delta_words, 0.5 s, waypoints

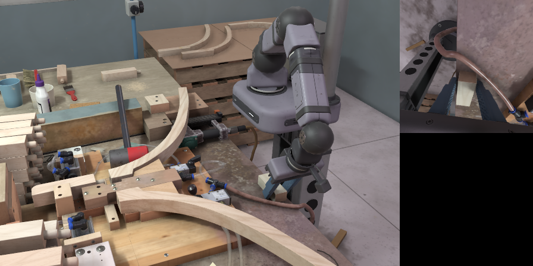R 200 691 935, -17 86 47, -94 1 -35, 45. Camera 1530, 0 48 88, 100 0 0

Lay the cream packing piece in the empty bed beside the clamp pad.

R up 1 tipaway 0 close 44
